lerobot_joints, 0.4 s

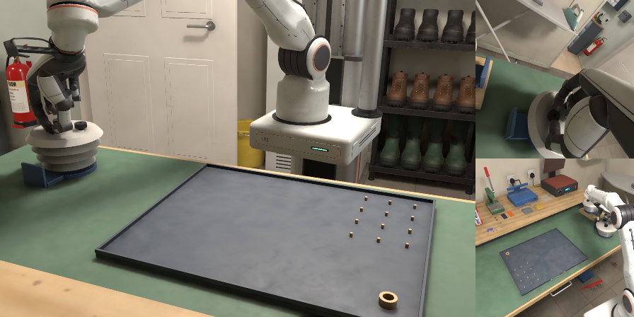R joints 17 41 66 -66 95 74, 668 -320 927, -2 1 -100, -35 -94 0, 7, tips 20 45 155, 29 85 157, 9 62 98, -14 58 89, -30 58 80. Torso joints 440. Base. Camera 1359 528 1263, -81 -46 -36, -50 87 0
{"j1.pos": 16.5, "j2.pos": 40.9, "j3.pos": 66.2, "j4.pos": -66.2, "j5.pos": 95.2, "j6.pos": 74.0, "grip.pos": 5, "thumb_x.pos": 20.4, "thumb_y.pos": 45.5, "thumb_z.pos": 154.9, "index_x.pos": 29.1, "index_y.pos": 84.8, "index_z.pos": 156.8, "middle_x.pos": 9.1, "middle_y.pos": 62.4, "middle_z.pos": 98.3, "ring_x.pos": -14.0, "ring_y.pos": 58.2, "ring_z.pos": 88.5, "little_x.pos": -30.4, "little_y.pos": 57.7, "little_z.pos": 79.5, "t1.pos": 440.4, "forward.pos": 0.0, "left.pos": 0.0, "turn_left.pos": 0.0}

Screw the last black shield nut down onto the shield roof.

{"j1.pos": 16.5, "j2.pos": 41.0, "j3.pos": 66.1, "j4.pos": -66.2, "j5.pos": 95.2, "j6.pos": 74.0, "grip.pos": 8, "thumb_x.pos": 26.5, "thumb_y.pos": 41.1, "thumb_z.pos": 155.0, "index_x.pos": 24.6, "index_y.pos": 88.8, "index_z.pos": 157.0, "middle_x.pos": 9.1, "middle_y.pos": 62.4, "middle_z.pos": 97.6, "ring_x.pos": -14.1, "ring_y.pos": 58.2, "ring_z.pos": 88.1, "little_x.pos": -30.3, "little_y.pos": 57.7, "little_z.pos": 79.2, "t1.pos": 440.5, "forward.pos": 0.0, "left.pos": 0.0, "turn_left.pos": 0.0}
